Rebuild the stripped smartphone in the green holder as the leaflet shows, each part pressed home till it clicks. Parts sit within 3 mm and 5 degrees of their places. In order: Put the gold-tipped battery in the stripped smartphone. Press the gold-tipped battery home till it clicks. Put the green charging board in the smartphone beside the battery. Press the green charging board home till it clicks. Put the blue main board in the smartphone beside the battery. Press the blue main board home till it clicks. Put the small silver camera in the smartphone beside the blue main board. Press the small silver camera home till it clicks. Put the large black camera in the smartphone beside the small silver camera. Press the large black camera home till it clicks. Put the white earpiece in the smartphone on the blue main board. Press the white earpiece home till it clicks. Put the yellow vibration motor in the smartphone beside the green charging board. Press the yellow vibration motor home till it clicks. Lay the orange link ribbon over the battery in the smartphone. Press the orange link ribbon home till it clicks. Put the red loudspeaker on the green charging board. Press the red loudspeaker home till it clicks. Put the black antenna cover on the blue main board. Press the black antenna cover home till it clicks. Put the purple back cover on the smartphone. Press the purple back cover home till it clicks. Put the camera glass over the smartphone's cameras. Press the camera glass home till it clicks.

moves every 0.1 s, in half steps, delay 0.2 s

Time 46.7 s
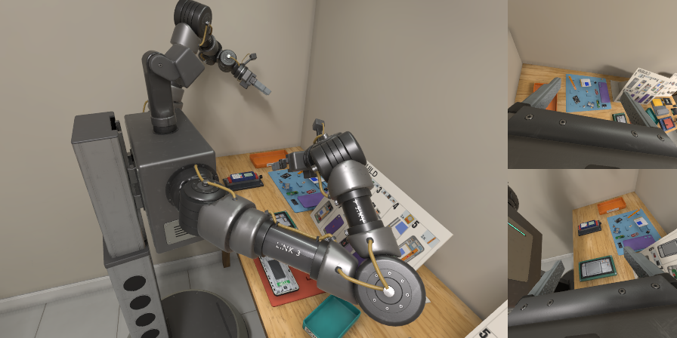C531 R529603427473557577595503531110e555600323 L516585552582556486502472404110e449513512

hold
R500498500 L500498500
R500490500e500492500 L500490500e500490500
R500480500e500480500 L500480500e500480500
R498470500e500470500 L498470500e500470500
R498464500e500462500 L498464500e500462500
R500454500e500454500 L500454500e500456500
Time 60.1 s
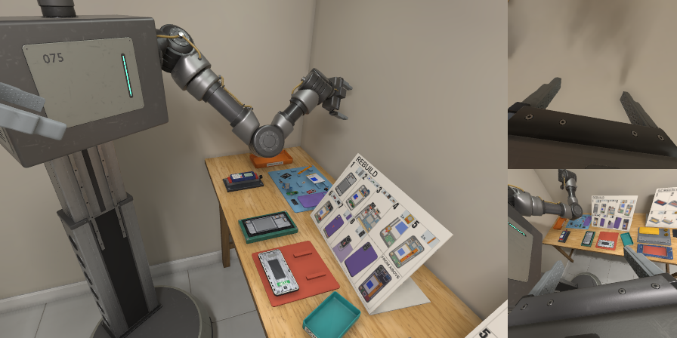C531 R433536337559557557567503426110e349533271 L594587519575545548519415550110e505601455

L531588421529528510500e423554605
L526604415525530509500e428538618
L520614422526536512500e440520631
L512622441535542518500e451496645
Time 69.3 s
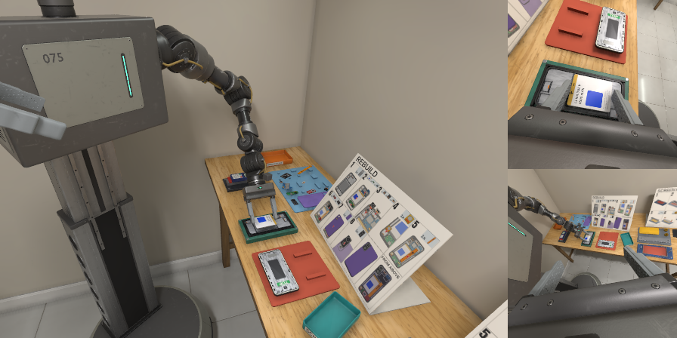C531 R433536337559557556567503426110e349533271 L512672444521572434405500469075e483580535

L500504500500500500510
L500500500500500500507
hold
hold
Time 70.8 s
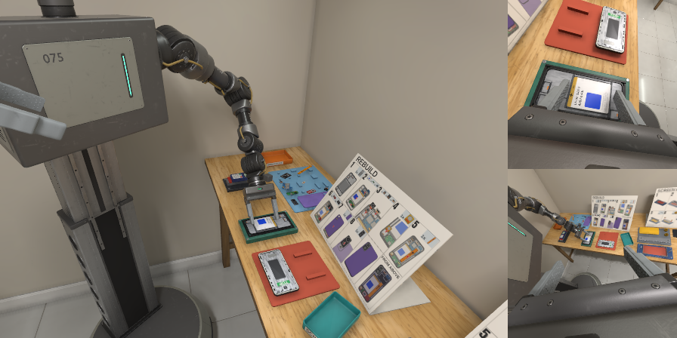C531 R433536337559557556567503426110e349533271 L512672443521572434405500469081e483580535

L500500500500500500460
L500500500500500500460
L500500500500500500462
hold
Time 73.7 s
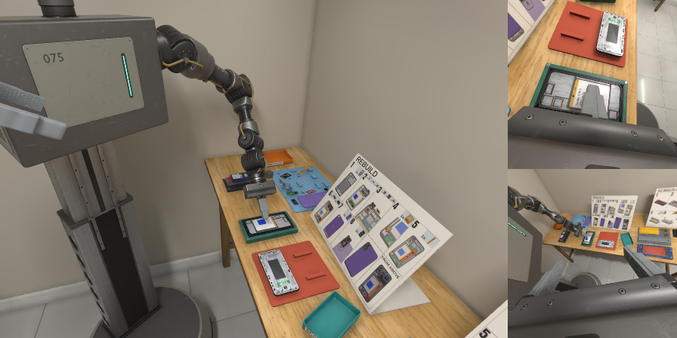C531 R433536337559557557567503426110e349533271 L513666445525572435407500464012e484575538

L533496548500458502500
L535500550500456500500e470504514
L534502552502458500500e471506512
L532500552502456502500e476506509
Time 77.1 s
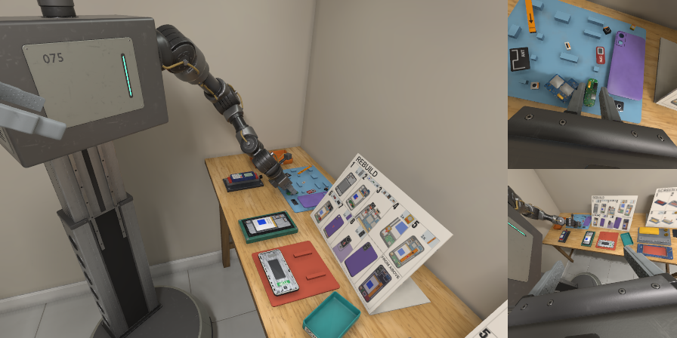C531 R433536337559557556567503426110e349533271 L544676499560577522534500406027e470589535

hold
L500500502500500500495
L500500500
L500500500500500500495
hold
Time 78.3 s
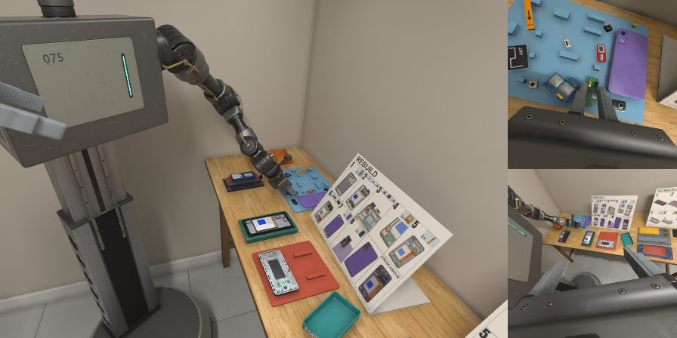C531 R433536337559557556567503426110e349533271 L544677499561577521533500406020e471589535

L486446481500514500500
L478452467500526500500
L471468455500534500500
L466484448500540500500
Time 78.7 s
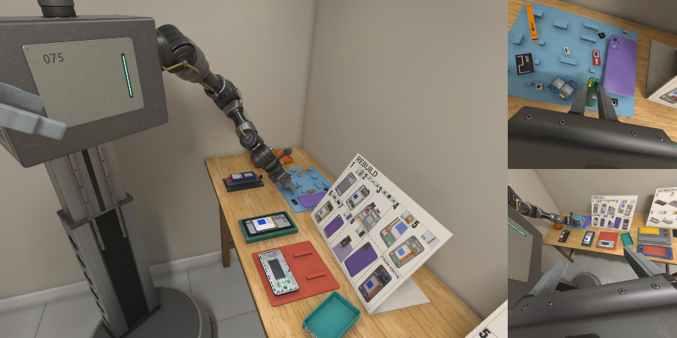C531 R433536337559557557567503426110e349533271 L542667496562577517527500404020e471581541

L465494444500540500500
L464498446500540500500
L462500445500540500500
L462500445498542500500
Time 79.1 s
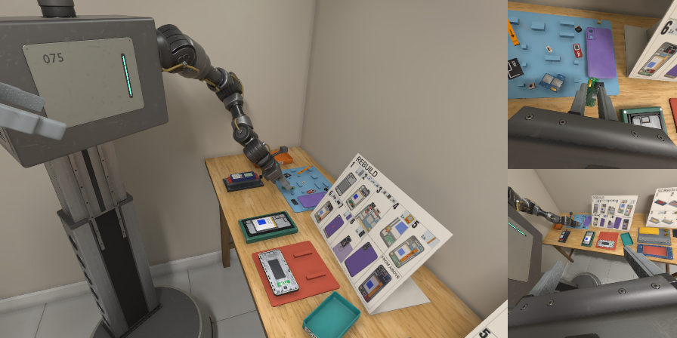C531 R433536337559557557567503426110e349533271 L536664486564577501502500400020e473577542

L460500445498542500500
L462500447498540500500
L462500447500540500500
L462500445500540500500
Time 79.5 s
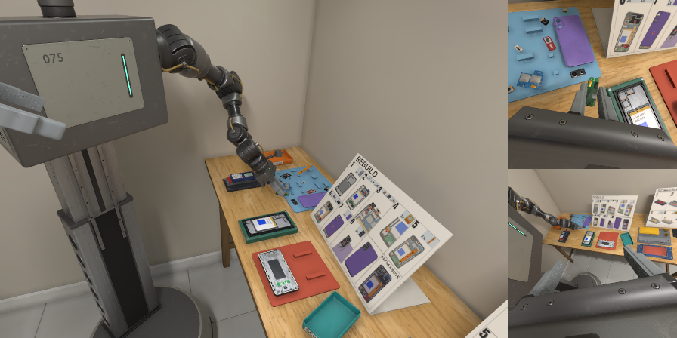C531 R433536337559557556567503426110e349533271 L528664475562577483474500403020e474576543

L458500444500540500500
L458500446500540500500
L460500449500542500500
L460498447500542500500
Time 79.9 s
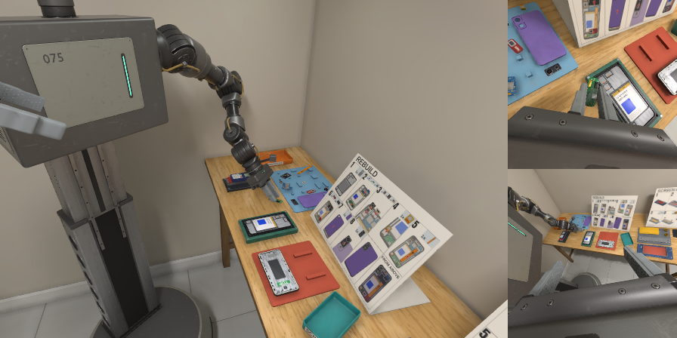C531 R433536337559557556567503426110e349533271 L521664465556576467449500414020e475576542

L458500446500542500500
L458500446498540502500
L458500448498540502500
L458500448500540500500
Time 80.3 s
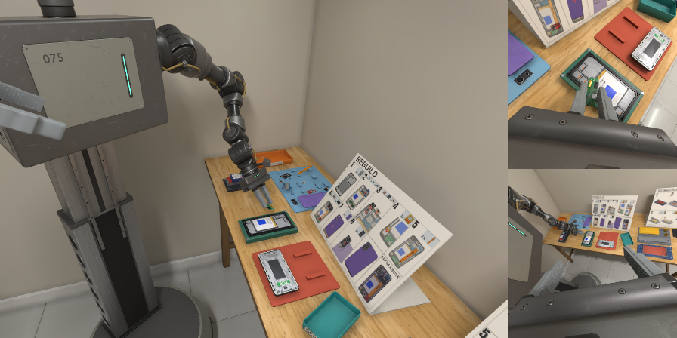C531 R433536337559557556567503426110e349533271 L513664454545576454428501431020e478576541

L458504448500542500500
L459512451500540500500
L460524455500538500500
L472534468500526500500
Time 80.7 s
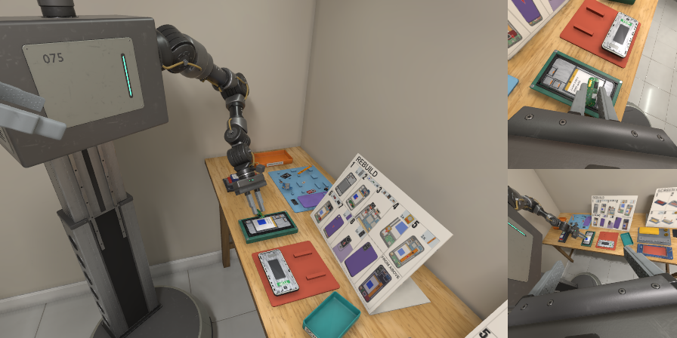C531 R433536337559557556567503426110e349533271 L505664444530576443412500453020e481578538

L483538482500514502500
L493528494500506502500
hold
hold
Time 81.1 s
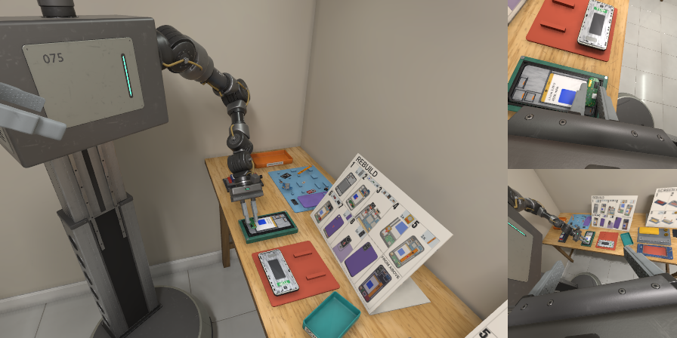C531 R433536337559557556567503426110e349533271 L500671438521576439405500468020e480584534

hold
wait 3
L500506500
L500512500502500500500
hold
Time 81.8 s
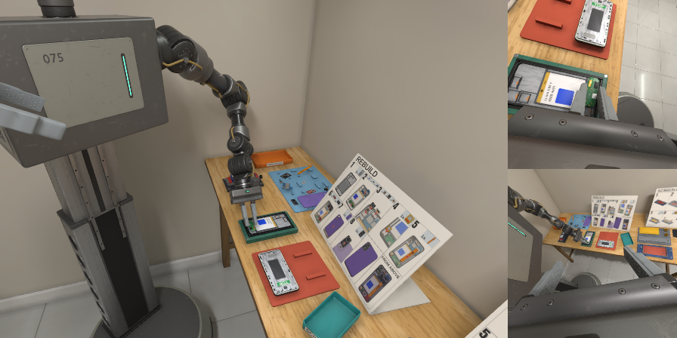C531 R433536337559557557567503426110e349533271 L500671438520576439405500468020e480584534

L500504500502500500510
L500500500500500500507
hold
L500500500
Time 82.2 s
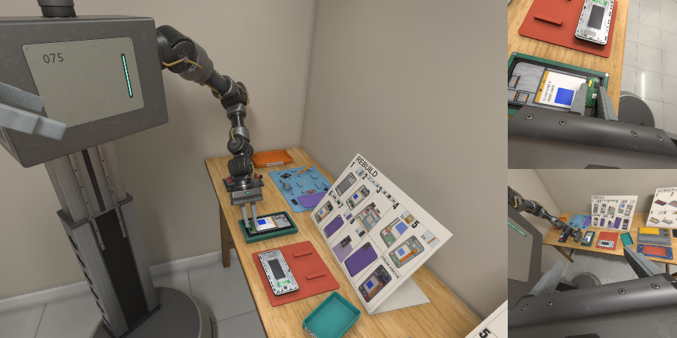C531 R433536337559557556567503426110e349533271 L500673438520577440405500468026e480585534

L500500498
L504496493
L507492487
hold
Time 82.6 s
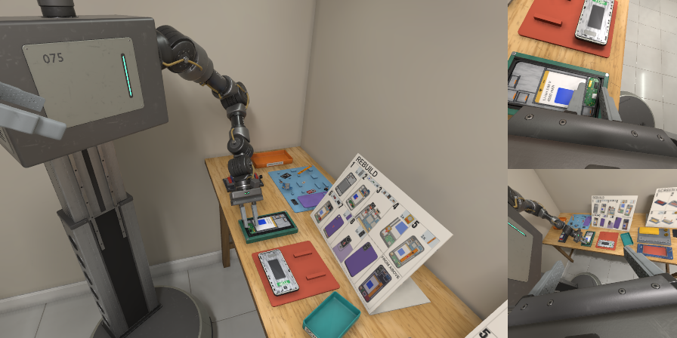C531 R433536337559557556567503426110e349533271 L500673438520577439405500468027e480585534

hold
L500500498
hold
hold
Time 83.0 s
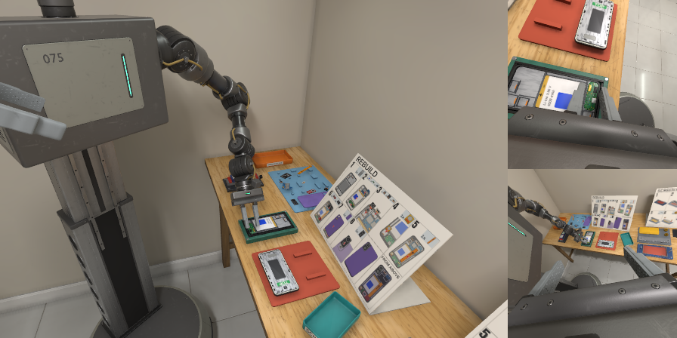C531 R433536337559557557567503426110e349533271 L501672437520577439405500468027e481585533

L500500500500500500473
hold
hold
hold
hold
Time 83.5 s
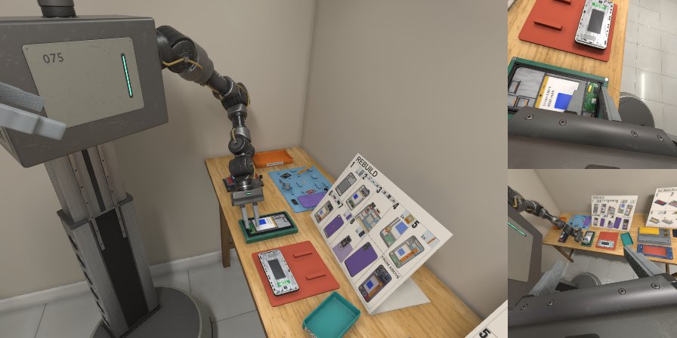C531 R433536337559557556567503426110e349533271 L501672436520577439405500468015e481585533

hold
L500504500
L498512500
L498520500
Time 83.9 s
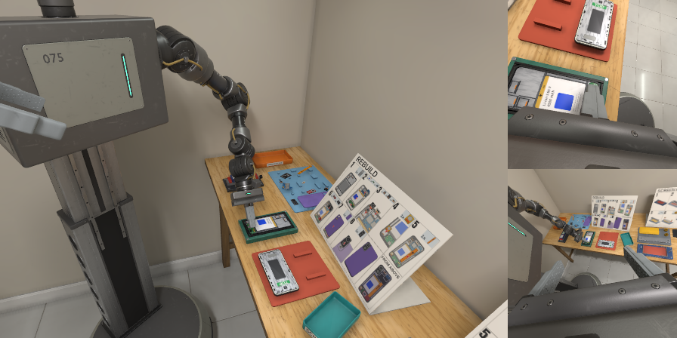C531 R433536337559557556567503426110e349533271 L501672436520577439405500468000e481586533

L500524498
L500522498
L501522496
L501522496502500500500
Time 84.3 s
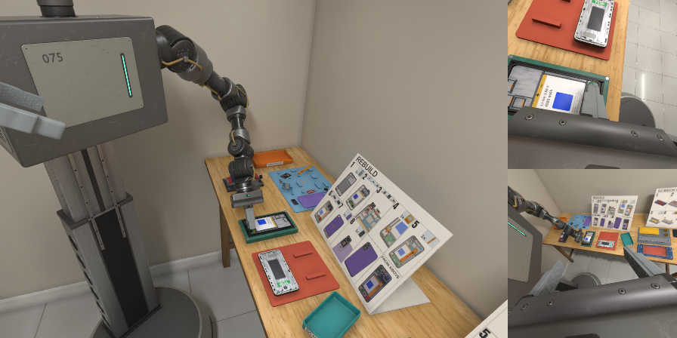C531 R432536338559557556568503426110e349533271 L501674436521576439405500468000e480587532

hold
hold
L500512498
L500502500
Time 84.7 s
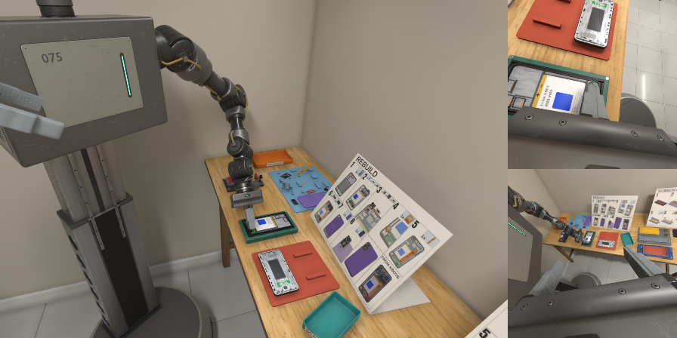C531 R432536338559557556567503426110e349533271 L501674436521576438405501468000e479587532

L500494500
L500488500
L500494502
L497506504
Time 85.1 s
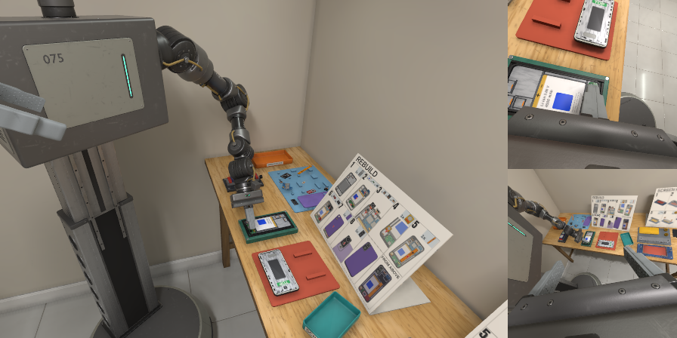C531 R433536337559557556567503426110e349533271 L501673436520577439405500468000e480586533

L498510502
hold
hold
L502484498
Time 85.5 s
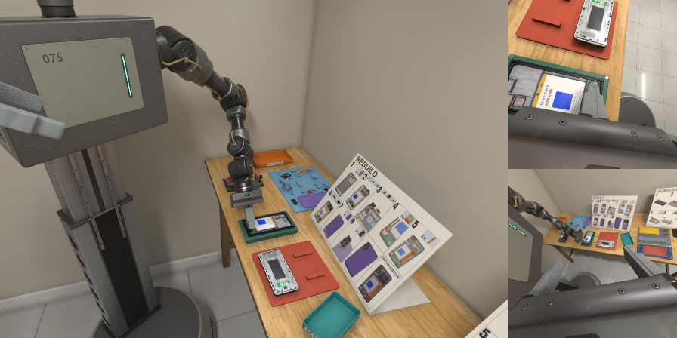C531 R433536337559557556567503426110e349533271 L500674437520577439405500468000e480587532

L502464500500498500540
L507446508500496500540
L510446520500492500540
L525456546500482500540
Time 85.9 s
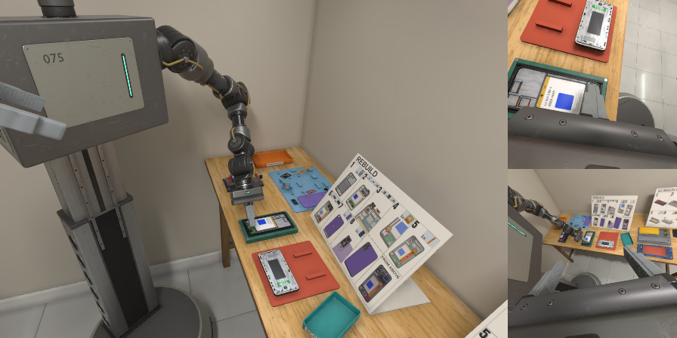C531 R433536337559557557567503426110e349533271 L501668437521577439406500467000e482583534

L538474571500470500540
L551488590500462500534
L552498595500460500500
L554500595500460500500
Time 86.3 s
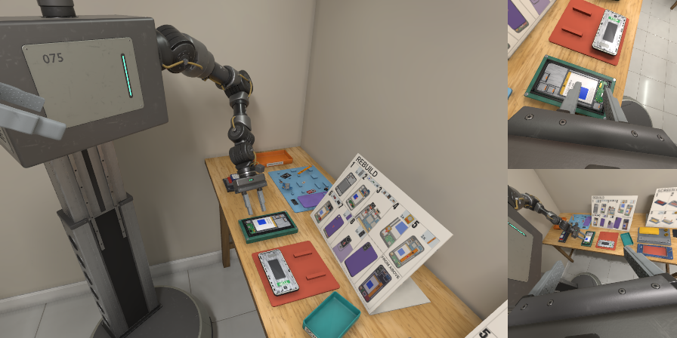C531 R433536337559557557567503426110e349533271 L508662449531577444413500451055e483572540

L553502597500458500500
L551500597500458498500
L551500598500458498500
L551500597500460498500e498472512
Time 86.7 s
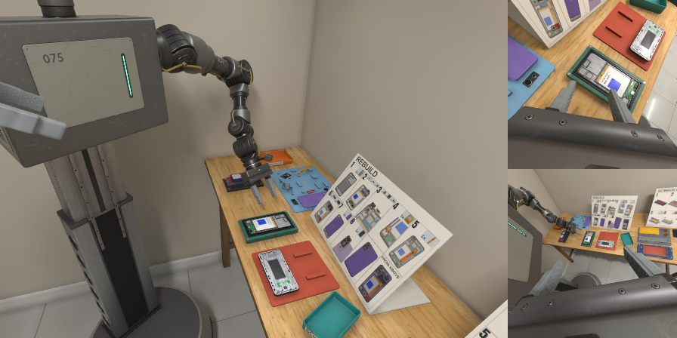C531 R433536337559557557567503426110e349533271 L518662468545577454429500429060e484563544

L553502599500460500500e500472510
L549502598500460500500
L551500598500458500500
L551500598502458500500
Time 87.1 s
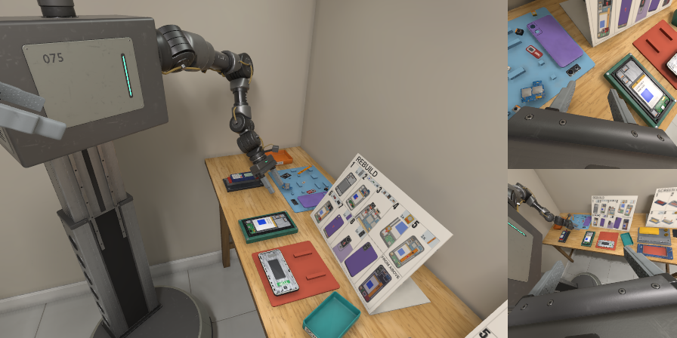C531 R433536337559557557567503426110e349533271 L527662487556577468450499413060e484557546

L549504596502460498500
L541520586502464498500
L534534572500470500500
L521544545500482500500
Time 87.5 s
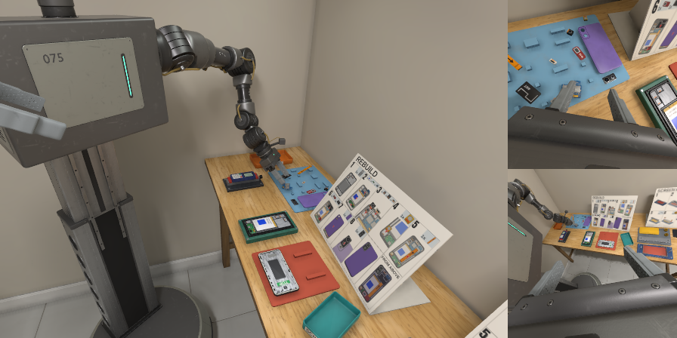C531 R433536337559557557567503426110e349533271 L537663505562577484475500403060e485554547

L510542520500492500500
L501530504
hold
hold
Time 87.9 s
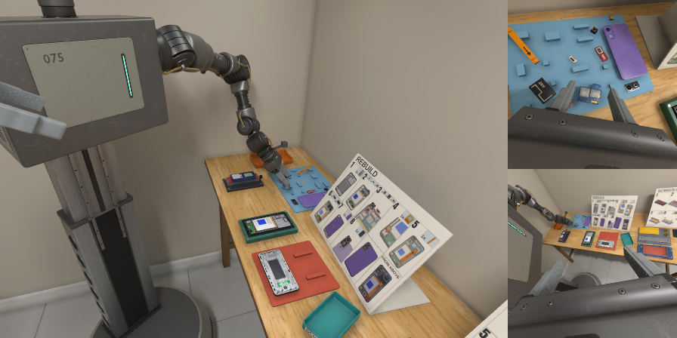C531 R433536338559557556567503426110e349533271 L540671512563576489483500401060e480562547

hold
hold
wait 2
L500510500500498500500
L500522500
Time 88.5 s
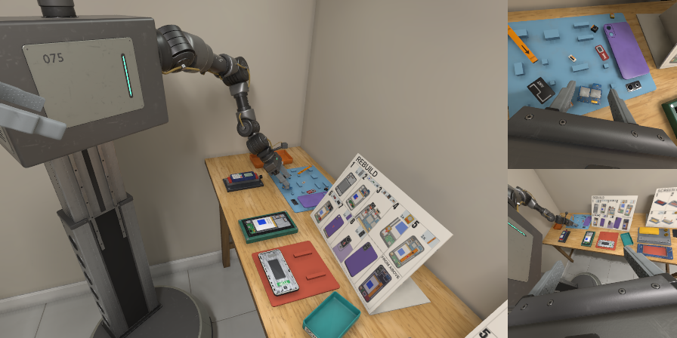C531 R433536337559557556567503426110e349533271 L540671511563577489483500401060e480562546

L500530500
L500526500
L500516500
hold
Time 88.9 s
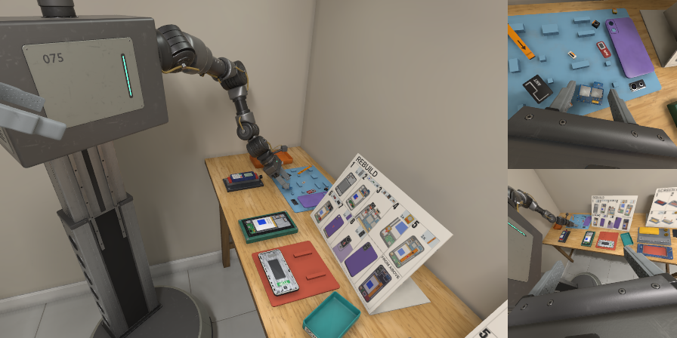C531 R433536337559557556567503426110e349533271 L540676512563577490484500401060e477568546

L500502500
hold
L500500500500500500495
hold
L500500500500500500495
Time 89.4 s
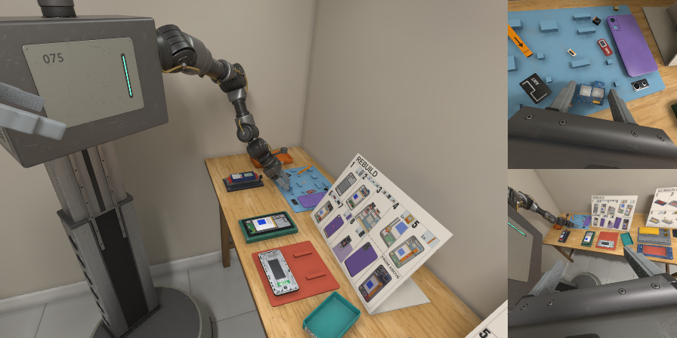C531 R433536337559557556567503426110e349533271 L540677511564577490484500401056e477569545

hold
L498500500500500500495
hold
L500500500500500500495
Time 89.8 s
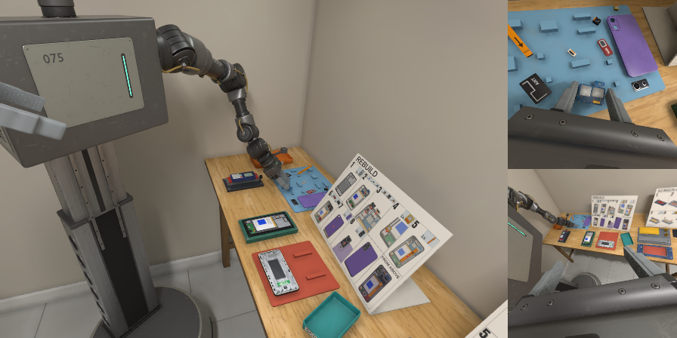C531 R433536337559557556567503426110e349533271 L540677511564577490484500401049e477569545

hold
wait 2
L500480500
L500460500
L503444495
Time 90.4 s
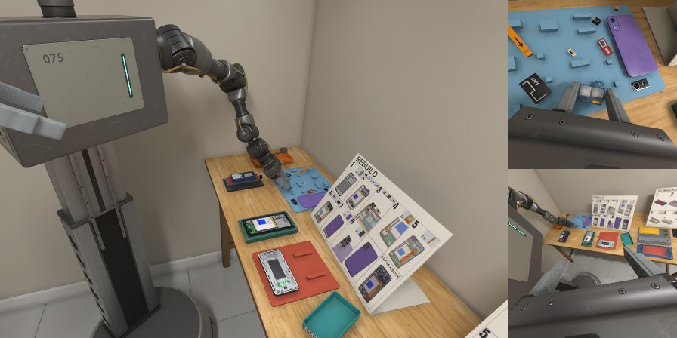C531 R433536337559557556567503426110e349533271 L540676511564577490484500401048e477568545

L507440487500498500500
L515446468500492500500
L525458448500488500500
L530478425500482500500
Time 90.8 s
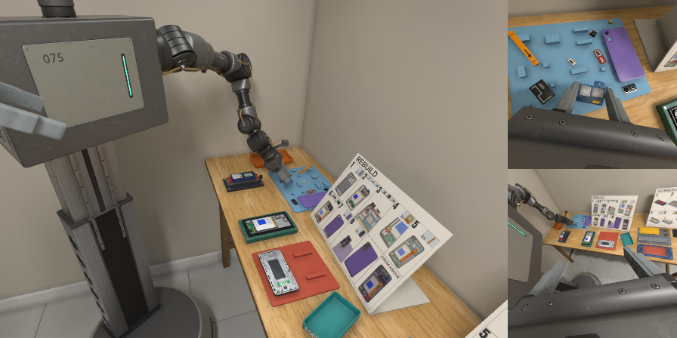C531 R433536337559557556567503426110e349533271 L541665509564577491486500401048e484557546

L532490407500478500500
L522498392500474500500
L509498389500476500500
L491500388500476500500
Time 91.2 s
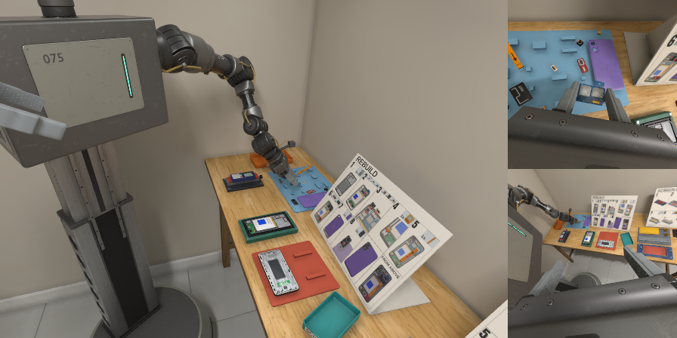C531 R433536337559557556567503426110e349533271 L547662492564576500500500400048e484567542

L476500389500478500500
L464500397500480500500
L460500406498480500500
L458500418498484500500
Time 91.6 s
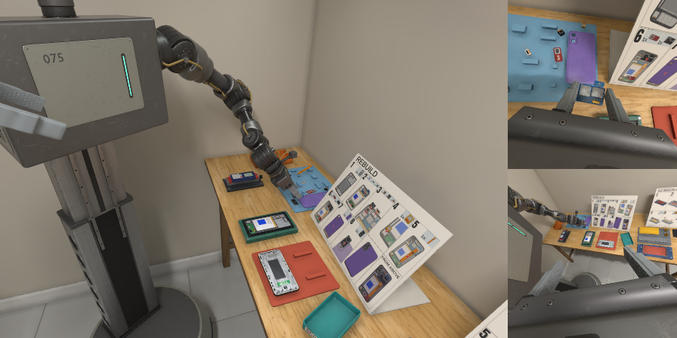C531 R433536337559557556567503426110e349533271 L543662471564576510515500401048e482587531

L459502432500486500500
L460502445502488502500
L458510446500488502500e568492428
L456524446500490502500e541510431
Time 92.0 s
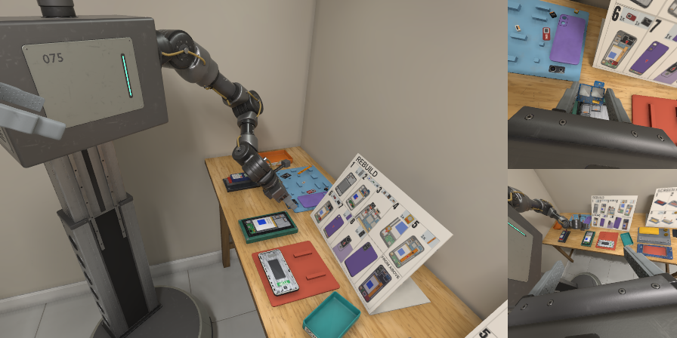C531 R433536337559557556567503426110e349533271 L536662457563576516525500403048e498589515

L463538453500492500500e519524437
L474546470
L488542489502498500500
L496524499500498500500
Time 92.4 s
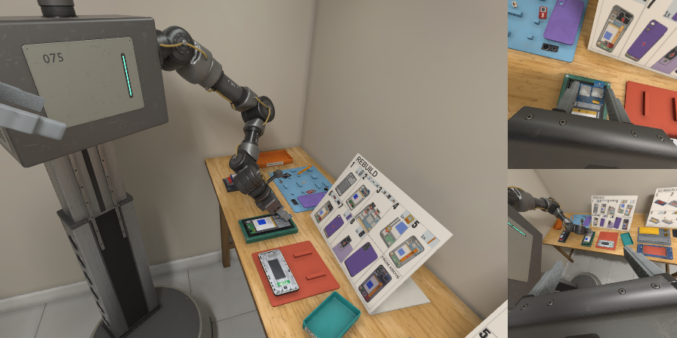C531 R433536337559557556567503426110e349533271 L529668448561576520531500405048e504592503

hold
L500500500
hold
hold
